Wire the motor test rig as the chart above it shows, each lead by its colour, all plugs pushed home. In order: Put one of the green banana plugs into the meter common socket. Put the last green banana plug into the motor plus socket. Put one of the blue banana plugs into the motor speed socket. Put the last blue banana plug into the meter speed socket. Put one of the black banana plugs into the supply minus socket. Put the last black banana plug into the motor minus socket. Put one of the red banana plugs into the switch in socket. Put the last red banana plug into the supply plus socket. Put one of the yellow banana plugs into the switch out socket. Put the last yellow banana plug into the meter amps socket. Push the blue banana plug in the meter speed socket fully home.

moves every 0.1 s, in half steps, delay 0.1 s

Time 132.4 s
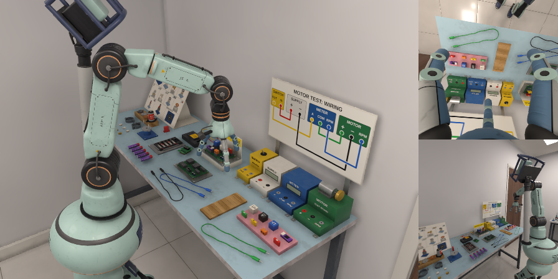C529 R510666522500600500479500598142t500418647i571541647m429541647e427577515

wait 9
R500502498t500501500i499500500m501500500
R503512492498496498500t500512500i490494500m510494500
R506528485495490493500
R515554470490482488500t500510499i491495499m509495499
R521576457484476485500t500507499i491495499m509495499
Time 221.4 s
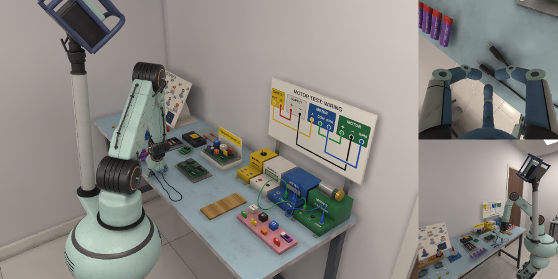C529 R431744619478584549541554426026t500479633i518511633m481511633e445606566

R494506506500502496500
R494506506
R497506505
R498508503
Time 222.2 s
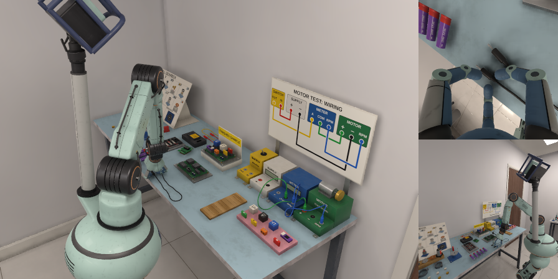C529 R429747621481585549542553426026t500479633i518511633m481511633e443609569

R499508502
R500508500
R500510500i500499500
R500500500
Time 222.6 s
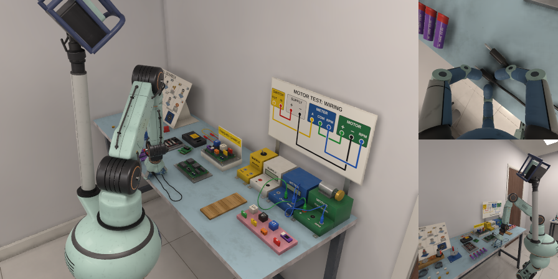C529 R429748621481585549542553426026t500479633i518510633m482509632e443610570

hold
hold
hold
hold
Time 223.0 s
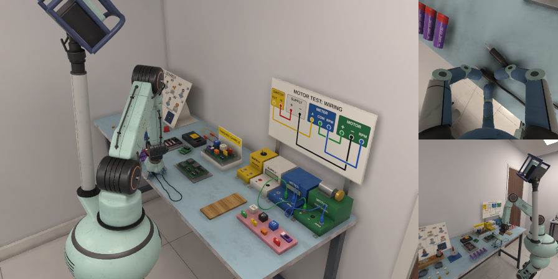C529 R429748621481585549542553426026t500479633i518510633m482510633e443610570

Ri500501500
Rt500505500i495498500m504498500
hold
R499502502t500505500m505498500
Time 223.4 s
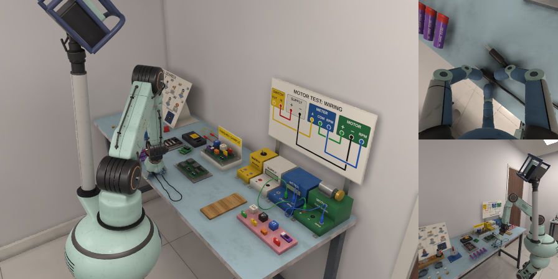C529 R429748621481585549542553426019t500483633i515509633m484509633e443610570

Rt500504500i495497500m505497500
R499504502t500504500i495497500m504497500
Rt500504500i495497500m505497500
Rt500502500i499500500m501500500
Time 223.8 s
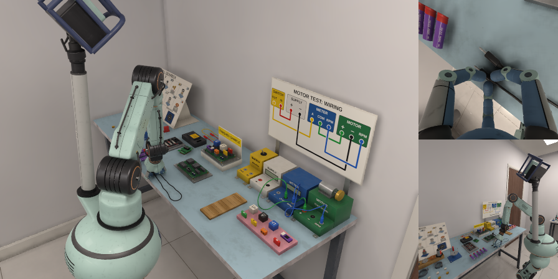C529 R429748621481585550542553426011t500487633i512506633m488506633e443610570

R500504500t500502498i496498497m504498497
Rt500504497i493497495m506497495
Rt500503498
hold
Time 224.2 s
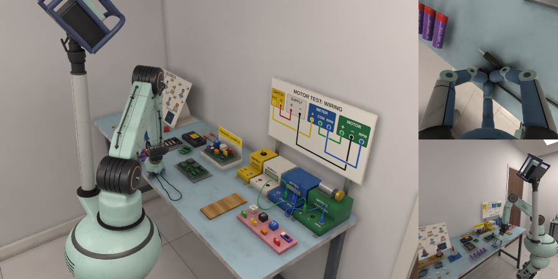C529 R429749621481585550542553426005t500491630i510504632m489505632e443610570

Ri494498497m506498497
hold
hold
hold
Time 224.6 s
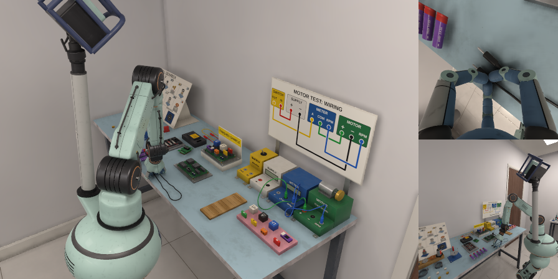C529 R429749621481585550542553426005t500491630i510504632m490504632e443610570

R500496500t500502500i493498496m507498496
R503490499500498500500t500503499i491497494m508497495
R506476497503494499500m509497495
R507464495505488496500t500502499i491497494
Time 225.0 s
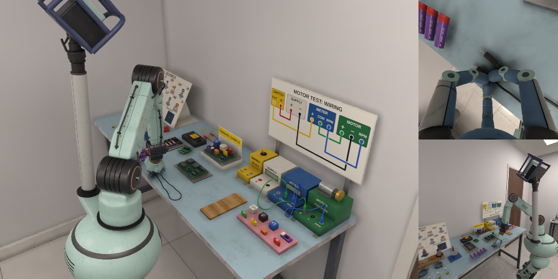C529 R430746621480584550543553427002t500493630i510503632m490504632e444608569

R512456495508476486500t500502499
R513464498507474483500t500503499i493497496m506497496
R507482500505486491500i493497496m506497496
R502496501t500502503i497499502m503499502
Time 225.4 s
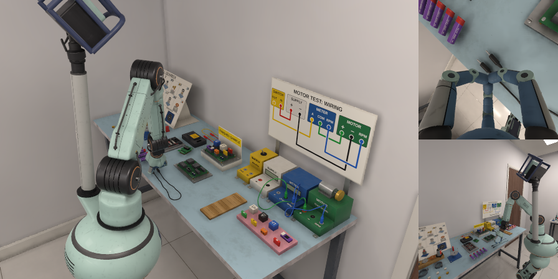C529 R432739620480584551558552437000t500493630i507503631m493503631e444603563

R500500500500500500500i496499501
R500500500t500503501
Rt500499500i499500498m501500498
Rt500491500i506504499m494503499
Rt500480503i515509500m484509500
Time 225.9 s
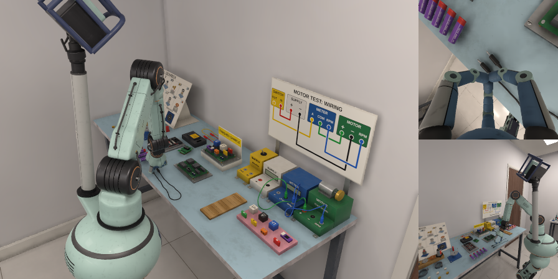C529 R432739620480584551558552437001t500493633i508504634m492504634e444603563

Rt500476502i520512501m480512501
Rt500483500i516509500m484509500
hold
hold
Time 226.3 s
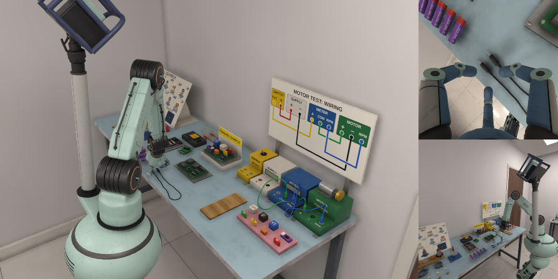C529 R432739620480584551558552437048t500468634i527516634m473516634e444603563

hold
hold
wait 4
R499498502496500502500
R496496502490498506500
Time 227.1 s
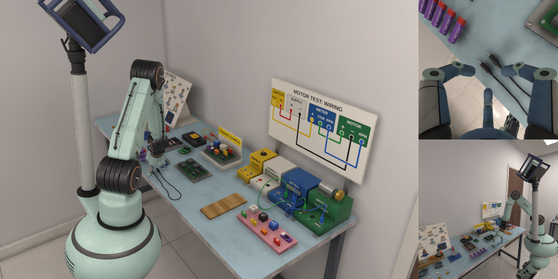C529 R432739620480584551558552437050t500467634i529516634m471516634e444603563

R496494502483498509500
R497494501478498510500
R498494503476500509500
R497494505477500508500
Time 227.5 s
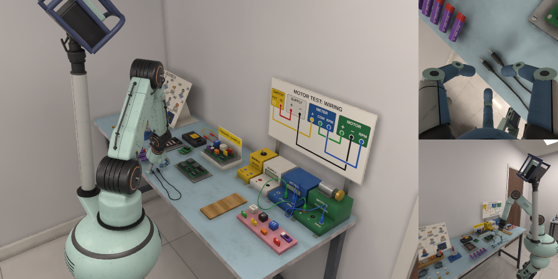C529 R431738620473588539555547431050t500467634i529516634m471516634e444602562

R496494502477498508500
R494494503472498509500
R494496503465500508500
R495500501464500507500
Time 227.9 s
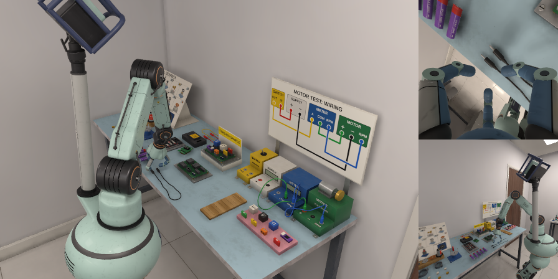C529 R430736621467592521553536424050t500467634i529516634m471516634e444604564

R493502500465498508500
R495502501473498507500
R496502502482500503500
R497502501490500501500
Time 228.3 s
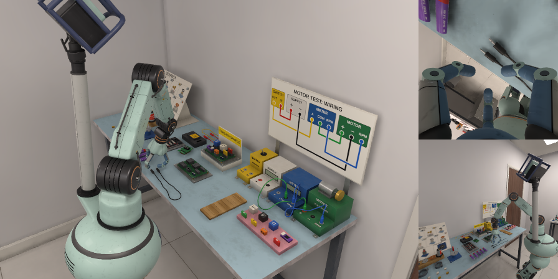C529 R428737620463593500553521418050t500467634i529516634m471516634e444609569

R498500499
hold
hold
R497500501t500499501i502501503m498501503
R496500500t500494508i509506512m491506512
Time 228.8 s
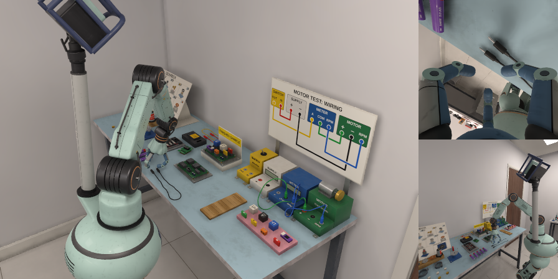C529 R428737620463593497553518417050t500467634i529516634m471516634e444609569

R491498499t500486512i511506511m489506511
R489498498i509506508m491506508
R487498499
R487498499m498501501
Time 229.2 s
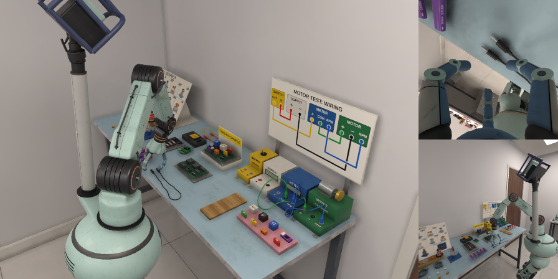C529 R426737620463593497553518417077t500454646i541523646m459523646e443609569

R490498501
R495498501t500499500
hold
hold
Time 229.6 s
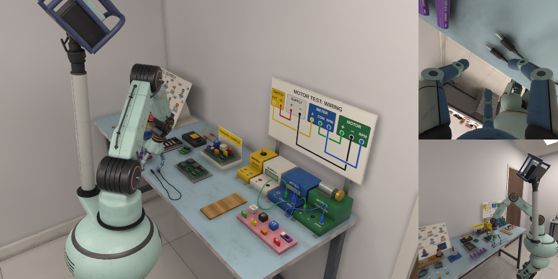C529 R424736620463593497553518417080t500452647i541524647m458524646e442608569

hold
R498502499502500497500
R496508500502500492500
R496514500502500485500
R494520499500502479500
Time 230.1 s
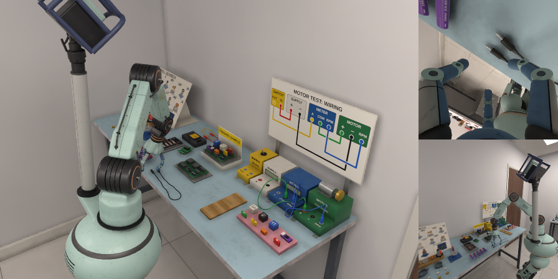C529 R424737620467594498553517417080t500452647i541524647m458524646e440608569

R493520500502502480500
R495520501501500487500
R498516503500500493500
R502514508
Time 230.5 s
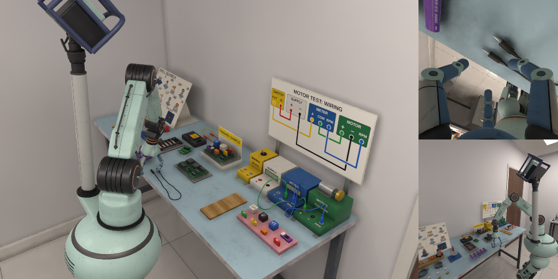C529 R423742620478598499555511417080t500452647i541524647m458524646e436609571

R504508514
R508502518
R515500522
R519500523
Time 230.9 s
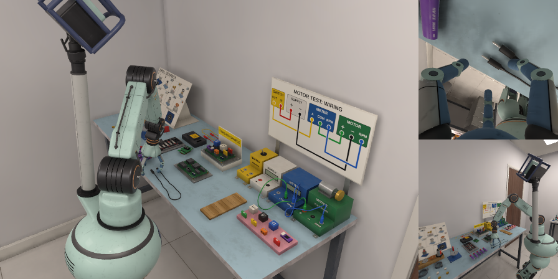C529 R424743623479598499554511417080t500452647i541524647m458524646e437612573

R524500523i501499500
R526500522
R526500522i502499500
R523496520
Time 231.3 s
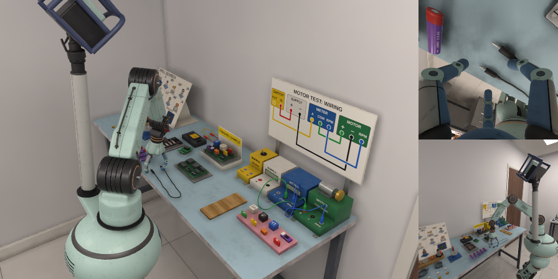C529 R430743628479598499555511417079t500452647i541523646m458524646e439614574

R512482511i501500500
R501470503
R495472497i500501500
R497482498
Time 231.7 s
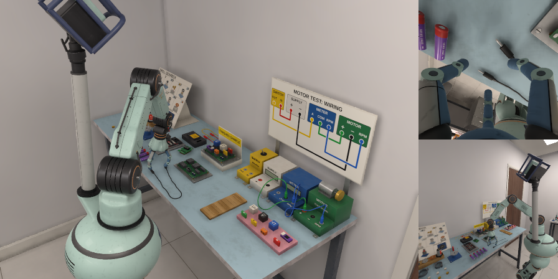C529 R432739630479598499555511417080t500452647i542523646m458524646e440612573

hold
R500498500
hold
hold
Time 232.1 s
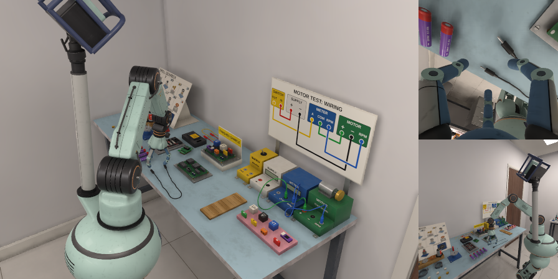C529 R431737630479598499555511417080t500452647i541524646m458524646e439611572

R500500496504500500500t500509494i490494491m510494491
R502500492511500502500t500512491
R503500488517502503500t500511490i488493488m512493488
R501502482520504505500t500512491i490494493m510494493
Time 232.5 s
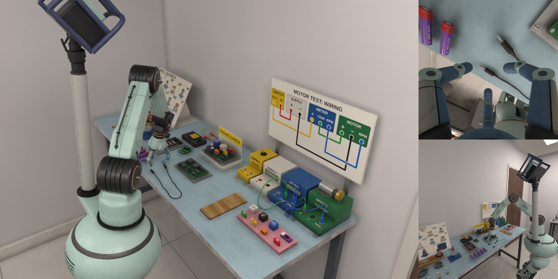C529 R432737629478597506554517418055t500464638i530517637m470517637e440609570

R500502479525504505500i490494496m510495496
R503502479527504506500i492495498m509495498
R506502478525504505500t500503499i495497499m505497499
R503502479525504505500t500503500i497498500m503498500
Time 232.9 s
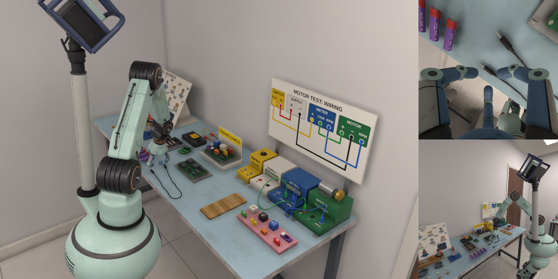C529 R432737625474593524550535421033t500473633i520511633m480511633e443604565

R502502480523504504500t500506500i498499500
R502506480522504506500t500503499i499500499m501499499
R501510482520502505500t500505497i494497496m506497496
R503514488517502503500t500500499i498499499m502499499
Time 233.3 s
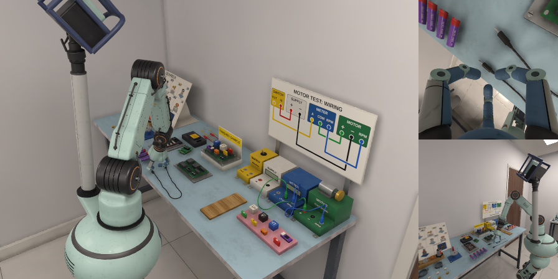C529 R432738621472587540547549426025t500478631i517510631m483510631e446603563

R502516492511502502500t500503499i495497498m505497498
R502514497506502501500t500500502i503501502m497501502
R502508501503500499500
Rm497502502
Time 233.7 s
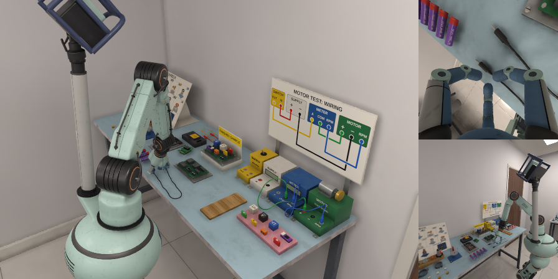C529 R433741620472585545546553429024t500479632i517509632m483509632e447605564

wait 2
R499502502
R496504502
R494506503
R493506505
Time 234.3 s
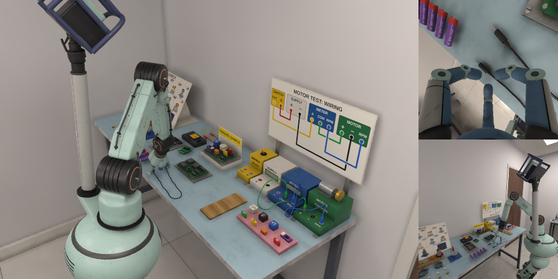C529 R432742620472585545546553429026t500479633i518510632m482510632e447606565

R494506506
R494506506
R495506504499500502500
R495508504
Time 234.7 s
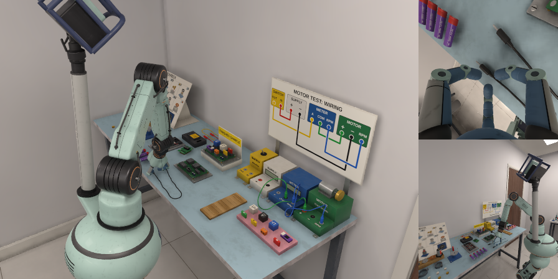C529 R431743622472585545546553429026t500479633i518510632m482510632e446607567

R494508506
R493506505
R493506505
R495506504
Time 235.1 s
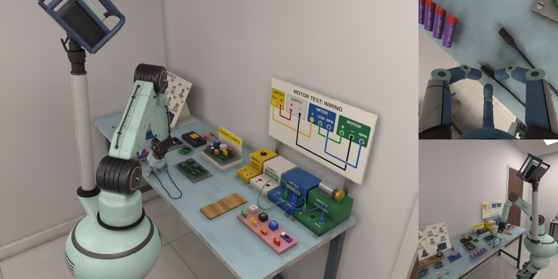C529 R430744623471585545546553429026t500479633i518510632m482510632e446608568

R498508503
R501508503
R498508503
R498508503
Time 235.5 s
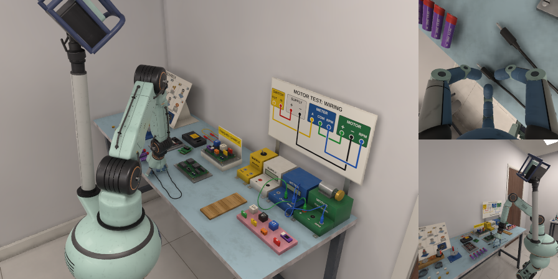C529 R429746624471585545546553429026t500479633i518510632m482510632e446610569

R499508502
R499508502
R500508500
R500508500
